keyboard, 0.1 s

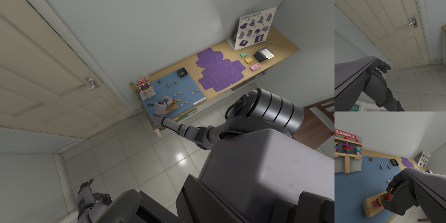R -20 877 349, 1 100 -1, 38 0 92, 22, tips 15 29 124, 22 65 125, 5 66 125, -11 40 62, -27 38 56. L -347 695 -182, 0 100 0, 86 0 -51, 96, tips 15 12 123, 26 -105 124, 5 -106 125, -16 -106 122, -40 -102 103. Base. Camera 1861, 0 95 32, 100 0 0

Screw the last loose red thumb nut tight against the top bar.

R> q12 z2 thumb 0 -1 0 ring 0 1 2 little -1 0 1
